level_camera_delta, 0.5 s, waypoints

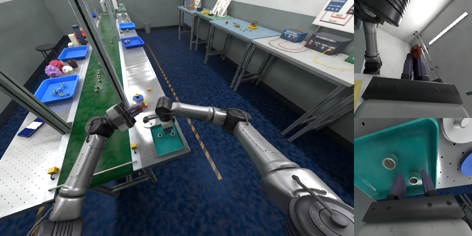R -59 557 389, 0 100 0, -30 0 95, 38. L -139 314 312, 90 -35 27, -44 -81 39, 8. Base. Head -38 50. Camera 592, 0 77 64, 100 0 0

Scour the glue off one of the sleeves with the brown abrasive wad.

R500500500500500500462 L500500500500500500493 B500500500 E500500
